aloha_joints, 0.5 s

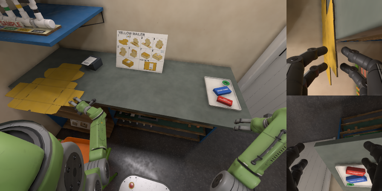R joints 32 -10 57 85 56 -142 -54, 476 -444 906, 32 -20 -93, 23 97 -13, 112, tips 18 -64 147, 18 64 147, -18 65 147, -18 -65 147. L joints 28 -9 24 74 -60 -53 93, 467 600 802, 29 93 -21, -6 -20 -98, 25, tips 19 20 146, 18 -21 147, -18 -21 146, -18 20 147. Torso joints 629. Base. Head 14 50. Camera 107 18 1472, 62 15 -77, 24 -97 0
[0.493, -0.161, 0.422, 1.295, -1.043, -0.928, 1.631, 0.20, 0.019, 0.020, 0.146, 0.018, -0.021, 0.147, -0.018, -0.021, 0.146, -0.018, 0.020, 0.147, 0.560, -0.168, 0.995, 1.478, 0.975, -2.483, -0.949, 0.89, 0.018, -0.064, 0.147, 0.018, 0.064, 0.147, -0.018, 0.065, 0.147, -0.018, -0.065, 0.147, 0.629, 0.000, 0.000, 0.000, 0.243, 0.871]

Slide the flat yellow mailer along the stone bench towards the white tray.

[0.495, -0.157, 0.426, 1.291, -1.033, -0.938, 1.621, 0.07, 0.019, 0.013, 0.146, 0.018, -0.011, 0.147, -0.018, -0.013, 0.146, -0.018, 0.011, 0.147, 0.560, -0.168, 0.995, 1.478, 0.975, -2.483, -0.949, 0.89, 0.018, -0.065, 0.147, 0.018, 0.064, 0.147, -0.018, 0.064, 0.147, -0.018, -0.064, 0.147, 0.629, 0.000, 0.000, 0.000, 0.241, 0.870]
